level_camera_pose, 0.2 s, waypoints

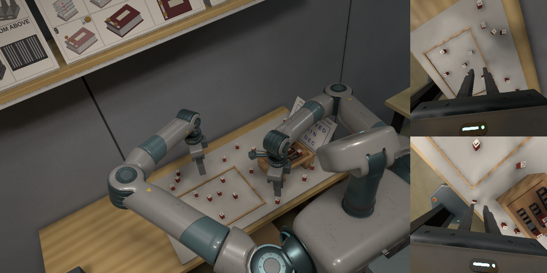R 100 1069 777, 1 100 1, 35 -1 94, 28. L -187 1008 871, 0 100 0, -18 0 98, 27. Base. Camera 1968, -12 69 72, 99 17 0
R525767444501600501535499594028 L453752468500600500482500598027 B500500500

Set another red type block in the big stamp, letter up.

R523770441501600501542499591028
